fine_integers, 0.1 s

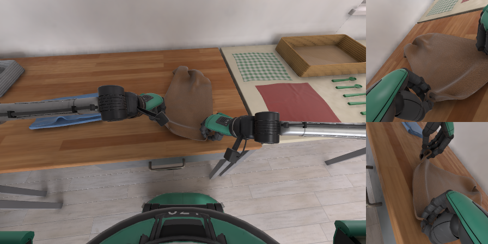R 365 -98 814, 5 5 -100, 70 71 7, 2, tips 16 44 121, 21 60 124, 4 61 123, -13 60 122, -28 62 109. L 419 90 863, 4 -1 -100, -92 38 -4, 1, tips 16 -43 122, 23 -59 125, 4 -58 125, -13 -53 122, -27 -55 110. Base. Head 0 49. Camera 137 0 1267, 55 0 -84, 0 -100 0
36531,-9825,81428,11756,28853,970,166,1621,4400,12069,2099,6001,12380,395,6132,12330,-1266,5992,12176,-2763,6200,10950,41927,9047,86254,-17326,25875,-424,62,1579,-4298,12231,2251,-5890,12511,360,-5829,12492,-1284,-5350,12169,-2744,-5547,10958,0,0,0,-7,8500

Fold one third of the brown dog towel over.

36538,-9730,81195,11782,28881,900,0,1821,6300,11170,1999,4701,11980,395,5532,12230,-1267,5931,12178,-2757,6073,10950,41950,9040,86250,-17317,25879,-418,0,1876,-6833,10862,2028,-4129,11801,407,-5018,12154,-1280,-5415,12153,-2732,-5631,10959,-2,8,0,-27,8477
